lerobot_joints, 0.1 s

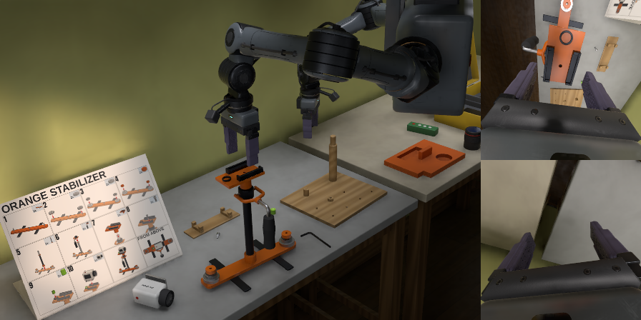R joints 70 60 -90 112 -78 -15 140, 395 -309 104, 0 0 -100, 0 100 0, 94. L joints 141 59 -136 115 -80 21 10, 423 372 341, 0 0 -100, 79 -61 0, 77. Torso joints 518. Base. Camera -32 1708 1049, 29 -84 -46, -95 -30 -6
{"right_j1.pos": 70.3, "right_j2.pos": 60.4, "right_j3.pos": -89.9, "right_j4.pos": 112.3, "right_j5.pos": -77.6, "right_j6.pos": -15.3, "right_j7.pos": 140.2, "right_grip.pos": 100, "left_j1.pos": 140.9, "left_j2.pos": 59.5, "left_j3.pos": -135.7, "left_j4.pos": 114.8, "left_j5.pos": -80.4, "left_j6.pos": 21.3, "left_j7.pos": 9.7, "left_grip.pos": 82, "t1.pos": 517.6, "forward.pos": 0.0, "left.pos": 0.0, "turn_left.pos": 0.0}

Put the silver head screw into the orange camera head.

{"right_j1.pos": 70.4, "right_j2.pos": 60.4, "right_j3.pos": -89.9, "right_j4.pos": 112.3, "right_j5.pos": -77.7, "right_j6.pos": -15.3, "right_j7.pos": 140.2, "right_grip.pos": 100, "left_j1.pos": 141.3, "left_j2.pos": 59.2, "left_j3.pos": -135.3, "left_j4.pos": 114.4, "left_j5.pos": -81.2, "left_j6.pos": 22.1, "left_j7.pos": 9.4, "left_grip.pos": 82, "t1.pos": 517.6, "forward.pos": 0.0, "left.pos": 0.1, "turn_left.pos": 0.0}
